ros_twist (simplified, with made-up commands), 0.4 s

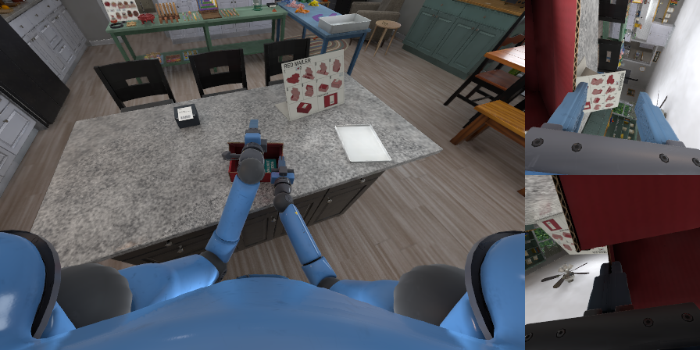R 619 -86 1138, 100 -4 -7, 4 100 2, 2. L 612 31 1313, 98 -1 -21, 21 0 98, 64. Base. Head 0 55. Camera 102 0 1758, 57 0 -82, 0 -100 0

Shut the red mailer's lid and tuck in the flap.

right_twist: {linear: {x: 0.000, y: 0.000, z: 0.000}, angular: {x: 0.00, y: 0.00, z: 0.00}}
right_gripper: {position: 0.000}
left_twist: {linear: {x: -0.041, y: 0.000, z: -0.077}, angular: {x: 0.00, y: 0.10, z: 0.00}}
left_gripper: {position: 0.064}
cmd_vel: {linear: {x: 0.000, y: 0.000}, angular: {z: 0.000}}
head: {pan: 0.00, tilt: 0.00}
